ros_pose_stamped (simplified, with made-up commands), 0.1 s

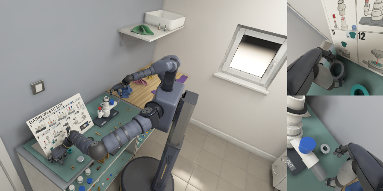R 522 -224 151, -1 0 -100, 97 24 -1, 72, tips 15 3 124, 24 91 126, 6 90 125, -10 40 64, -22 39 57. L 562 465 29, 0 0 -100, -64 -77 0, 49, tips 15 -15 125, 23 -80 126, 6 -80 125, -10 -40 60, -21 -39 55. Base. Camera -96 983 1131, 23 -79 -57, -92 -37 14
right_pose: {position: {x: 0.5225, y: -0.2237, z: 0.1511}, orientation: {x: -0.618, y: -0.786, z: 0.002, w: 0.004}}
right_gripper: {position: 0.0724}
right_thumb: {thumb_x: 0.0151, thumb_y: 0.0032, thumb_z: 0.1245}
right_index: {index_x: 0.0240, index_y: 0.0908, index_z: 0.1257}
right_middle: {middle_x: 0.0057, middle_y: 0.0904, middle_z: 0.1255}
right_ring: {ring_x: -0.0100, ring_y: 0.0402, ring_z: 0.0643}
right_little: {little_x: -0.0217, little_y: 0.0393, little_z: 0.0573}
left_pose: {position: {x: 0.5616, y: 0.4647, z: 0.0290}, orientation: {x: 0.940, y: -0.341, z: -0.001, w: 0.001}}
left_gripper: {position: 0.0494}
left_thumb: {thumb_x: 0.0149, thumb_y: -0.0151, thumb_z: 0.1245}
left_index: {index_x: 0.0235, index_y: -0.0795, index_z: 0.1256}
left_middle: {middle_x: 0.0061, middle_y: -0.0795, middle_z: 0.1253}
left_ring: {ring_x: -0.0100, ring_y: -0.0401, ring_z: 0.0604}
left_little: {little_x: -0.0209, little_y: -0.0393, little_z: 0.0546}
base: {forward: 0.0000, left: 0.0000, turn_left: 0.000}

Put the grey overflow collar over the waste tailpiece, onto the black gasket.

right_pose: {position: {x: 0.5414, y: -0.2353, z: 0.1450}, orientation: {x: -0.518, y: -0.856, z: 0.000, w: 0.000}}
right_gripper: {position: 0.0736}
right_thumb: {thumb_x: 0.0151, thumb_y: 0.0028, thumb_z: 0.1244}
right_index: {index_x: 0.0239, index_y: 0.0914, index_z: 0.1259}
right_middle: {middle_x: 0.0057, middle_y: 0.0910, middle_z: 0.1255}
right_ring: {ring_x: -0.0100, ring_y: 0.0401, ring_z: 0.0656}
right_little: {little_x: -0.0212, little_y: 0.0391, little_z: 0.0588}
left_pose: {position: {x: 0.5619, y: 0.4647, z: 0.0286}, orientation: {x: 0.940, y: -0.341, z: -0.001, w: 0.001}}
left_gripper: {position: 0.0347}
left_thumb: {thumb_x: 0.0154, thumb_y: -0.0297, thumb_z: 0.1222}
left_index: {index_x: 0.0226, index_y: -0.0719, index_z: 0.1250}
left_middle: {middle_x: 0.0063, middle_y: -0.0718, middle_z: 0.1239}
left_ring: {ring_x: -0.0101, ring_y: -0.0403, ring_z: 0.0589}
left_little: {little_x: -0.0207, little_y: -0.0393, little_z: 0.0530}
